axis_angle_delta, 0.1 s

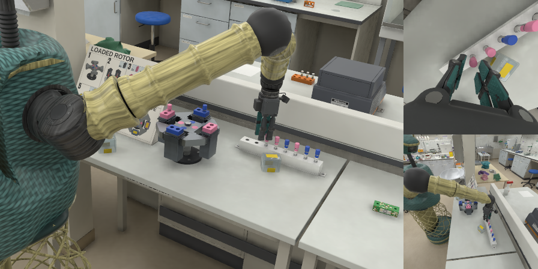R 821 -292 96, 0 0 -100, -62 -79 0, 30. Base. Camera -518 -1110 881, 68 56 -46, 66 -74 7

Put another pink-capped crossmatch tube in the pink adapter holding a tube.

position: 0.0 0.0 -0.4; rotation: 0.15 -0.98 0.15 0.1
base: 0.0 0.0 0.0
